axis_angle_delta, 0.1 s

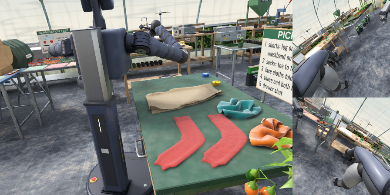R 558 -151 1114, 22 27 -94, 88 36 31, 50, tips 15 14 124, 22 80 125, 4 79 125, -12 80 122, -28 82 109. L 558 151 1114, 22 -28 -93, -88 35 -31, 50, tips 15 -14 124, 21 -79 125, 4 -80 125, -13 -80 122, -28 -82 109. Base. Camera -1027 -502 1317, 90 23 -38, 21 -97 -9

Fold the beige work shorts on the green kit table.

right position: 0.2 0.0 -0.1; rotation: 0.72 0.61 -0.33 0.1; thumb: 0.0 0.0 0.0; index: 0.0 0.0 0.0; middle: 0.0 0.0 0.0; ring: 0.0 0.0 0.0
left position: 0.2 -0.1 -0.1; rotation: 0.59 0.79 0.16 0.1; thumb: 0.0 0.0 0.0; index: 0.0 0.0 0.0; middle: 0.0 0.0 0.0; ring: 0.0 0.0 0.0; little: 0.0 0.1 0.0
base: 0.0 0.0 -2.4
